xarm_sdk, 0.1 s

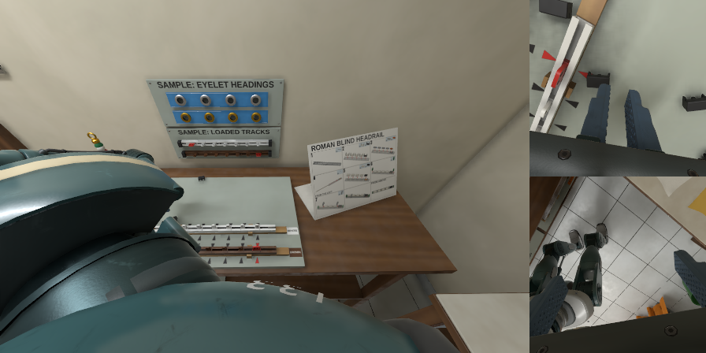R 267 -329 491, 0 0 -100, 0 -100 0, 110. L 168 588 93, 0 -1 -100, 56 83 0, 17. Base. Head 40 43. Camera 93 54 615, 56 47 -68, 64 -77 0
right.set_servo_cartesian([267.5, -328.6, 490.8, 179.7, 0.1, 0.0])
right.set_gripper_position(850)
left.set_servo_cartesian([167.9, 587.6, 93.2, -179.8, 0.4, 146.2])
left.set_gripper_position(132)
base.move(0.0, 0.0, 0.0)
head.move(39.9, 42.9)

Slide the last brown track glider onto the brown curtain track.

right.set_servo_cartesian([267.3, -328.9, 491.1, 179.7, 0.1, 0.0])
left.set_servo_cartesian([190.2, 625.5, 94.0, -179.9, 0.3, 162.8])
head.move(39.8, 42.9)
